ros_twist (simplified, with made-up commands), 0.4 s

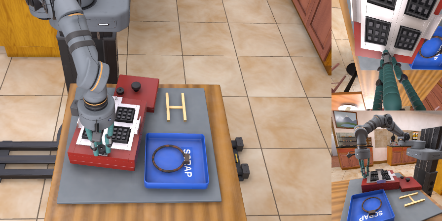R 630 123 952, 0 0 -100, -73 69 0, 27. Base. Camera 1354 246 1895, -68 6 -73, 4 100 5

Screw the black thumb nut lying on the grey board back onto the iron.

twist: {linear: {x: 0.001, y: 0.000, z: 0.000}, angular: {x: 0.00, y: -0.01, z: -1.03}}
gripper: {position: 0.017}
cmd_vel: {linear: {x: 0.000, y: 0.000}, angular: {z: 0.000}}
